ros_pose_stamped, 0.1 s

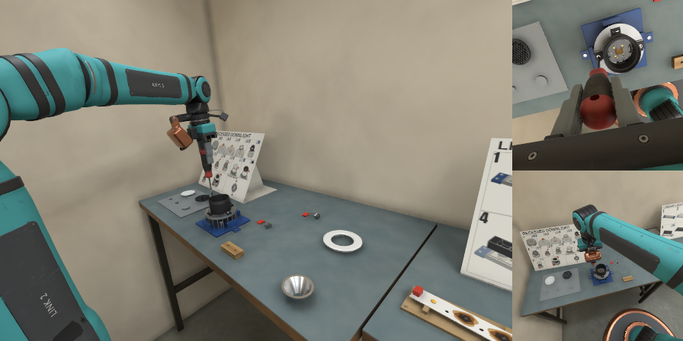R 467 286 225, 2 0 -100, 9 -100 0, 31. Camera 176 -485 399, 51 81 -28, 83 -55 -11
pose: {position: {x: 0.4672, y: 0.2864, z: 0.2248}, orientation: {x: 0.999, y: 0.043, z: 0.009, w: 0.001}}
gripper: {position: 0.0312}

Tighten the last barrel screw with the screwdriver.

pose: {position: {x: 0.4665, y: 0.2829, z: 0.2227}, orientation: {x: 0.966, y: -0.260, z: 0.012, w: 0.000}}
gripper: {position: 0.0217}
